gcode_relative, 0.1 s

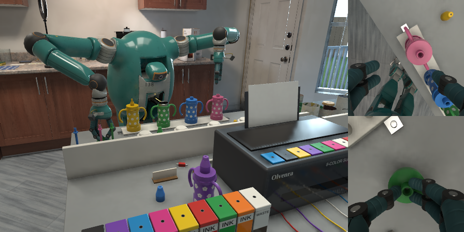R 346 -380 49, 0 0 -100, -70 -72 0, 9, tips 0 -14 145, 12 12 147, -12 12 147. L 342 266 222, 1 0 -100, 67 -74 1, 75, tips 0 47 145, 12 -46 147, -12 -45 147. Base. Camera 1288 -659 491, -78 53 -35, 56 83 0

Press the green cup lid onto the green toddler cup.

T1 G91 G1 X-0.4 Y0.9 Z22.9 A0.0 B0.0 C0.0 S0.0
T2 G91 G1 X0.0 Y0.0 Z0.0 A0.0 B0.0 C0.0 S75.7
